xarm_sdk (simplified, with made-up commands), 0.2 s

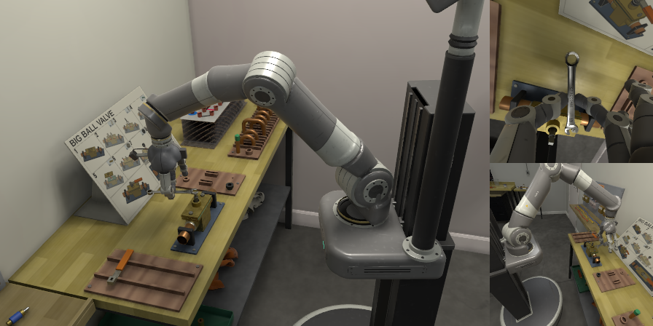R 611 -157 109, -1 -8 -100, 1 -100 8, 7, tips 0 -17 175, 30 95 176, 0 13 177, -30 94 176. Base. Camera 306 1044 932, 5 -85 -52, -100 -3 -4
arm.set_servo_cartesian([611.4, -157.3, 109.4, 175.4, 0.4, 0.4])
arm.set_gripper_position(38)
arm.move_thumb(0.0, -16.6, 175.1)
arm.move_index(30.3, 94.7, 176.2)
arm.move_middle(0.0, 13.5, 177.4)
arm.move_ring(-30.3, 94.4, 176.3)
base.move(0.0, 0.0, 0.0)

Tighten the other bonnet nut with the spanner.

arm.set_servo_cartesian([611.6, -157.4, 97.6, 175.1, 0.1, 0.8])
arm.set_gripper_position(0)
arm.move_thumb(0.0, -5.1, 170.4)
arm.move_index(30.3, 94.6, 176.3)
arm.move_middle(0.0, -2.5, 170.4)
arm.move_ring(-30.3, 94.1, 176.5)
base.move(0.1, 0.0, 0.0)
